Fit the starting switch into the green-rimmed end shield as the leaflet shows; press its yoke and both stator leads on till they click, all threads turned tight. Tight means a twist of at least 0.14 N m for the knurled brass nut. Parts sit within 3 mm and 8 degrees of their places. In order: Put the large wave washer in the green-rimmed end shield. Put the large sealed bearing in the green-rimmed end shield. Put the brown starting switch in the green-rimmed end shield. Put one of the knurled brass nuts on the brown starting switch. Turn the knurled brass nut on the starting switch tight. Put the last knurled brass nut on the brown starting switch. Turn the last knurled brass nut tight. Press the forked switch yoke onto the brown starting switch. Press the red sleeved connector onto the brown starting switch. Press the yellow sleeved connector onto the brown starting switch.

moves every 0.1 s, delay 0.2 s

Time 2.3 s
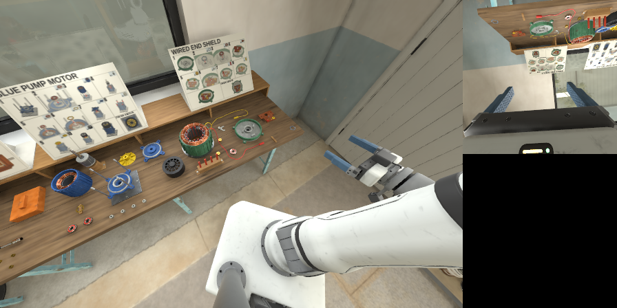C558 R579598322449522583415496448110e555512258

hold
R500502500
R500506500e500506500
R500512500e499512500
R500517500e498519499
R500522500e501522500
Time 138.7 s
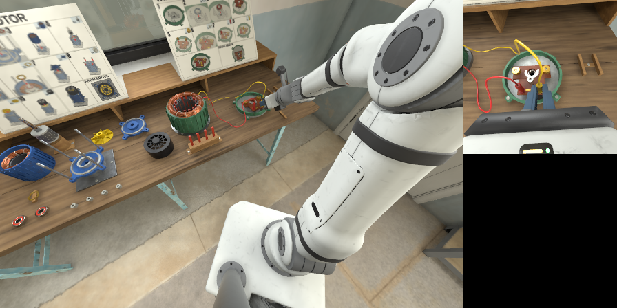C558 R531617392463571560585500553010e546516286

hold
hold
hold
R500500500
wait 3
R500500500500500500510
R500500500500500500508
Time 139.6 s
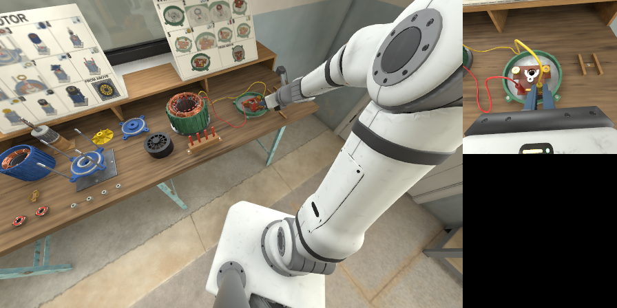C558 R531617392463571560585500553010e546516287

hold
hold
hold
R501497498
R503492495
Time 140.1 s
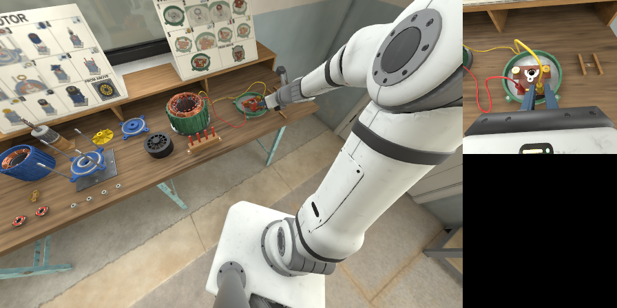C558 R531617392463571560585500553018e546516287

R506485490
R510479485
R514470481498500501500
R517461479495501503532
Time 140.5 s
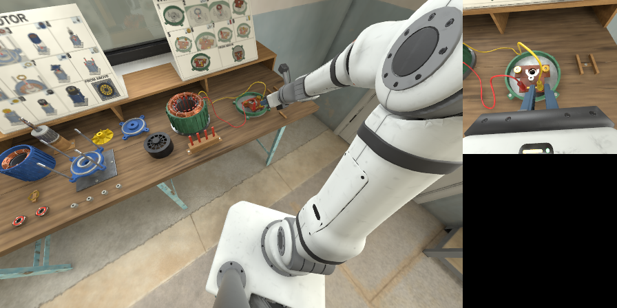C558 R532613390463571560585500553018e546515283

R516455483489504504500
R515453490482508503500
R517459499478515500500
R520467505476522495500
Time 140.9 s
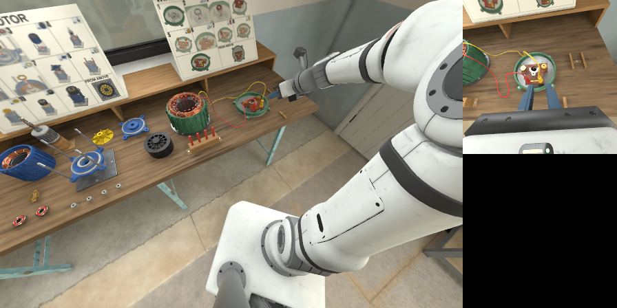C558 R538597383462575554586508550029e546512271

R522478509479527491500
R524489512484529487500
R522498511490526487500
R517502509495519490500
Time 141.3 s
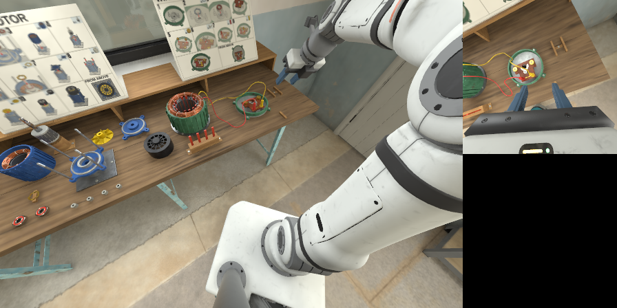C558 R547585385482591538598512518050e546513272

R510503505498512494500
hold
hold
R500500500500500500500
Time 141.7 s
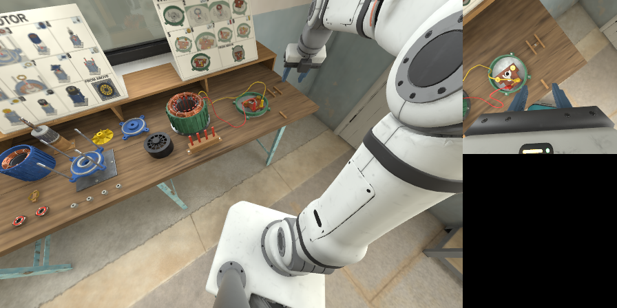C558 R553586388502594533600500494050e545514278

hold
hold
hold
hold
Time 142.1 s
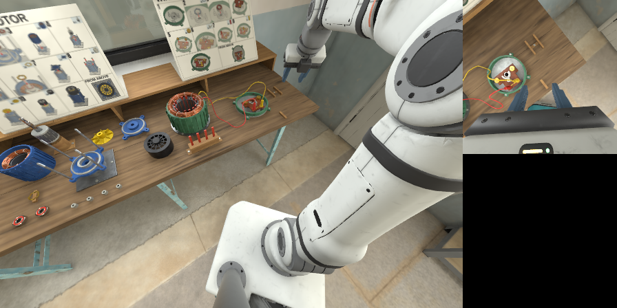C558 R553586388502594533600500493050e545514278

hold
hold
hold
hold
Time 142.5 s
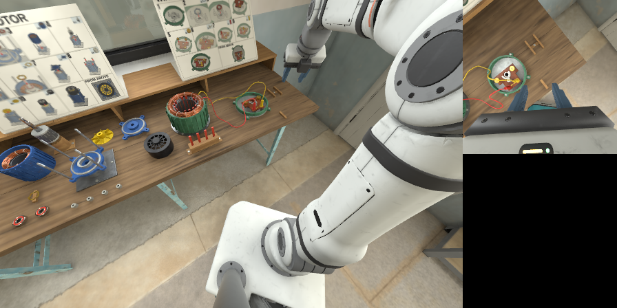C558 R553586388502594533600500493050e545514278

done
